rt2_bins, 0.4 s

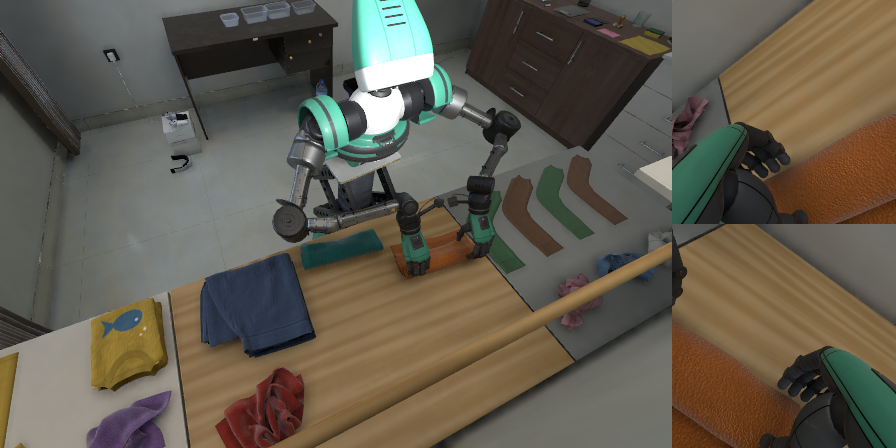R 451 -90 860, -11 11 -99, 98 -17 -13, 50, tips 15 14 124, 21 79 126, 4 79 125, -13 80 121, -28 82 109. L 493 86 860, -13 -7 -99, -98 17 12, 50, tips 15 -14 124, 21 -79 125, 4 -79 125, -12 -80 122, -27 -82 109. Base. Camera 767 -583 1738, -52 31 -80, 51 86 1

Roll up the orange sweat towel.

0 138 127 118 134 161 129 123 128 128 128 128 128 128 128 128 128 128 128 128 128 128 128 139 126 119 133 163 128 121 128 128 128 128 128 128 128 128 128 128 128 128 128 128 128 128 128 128
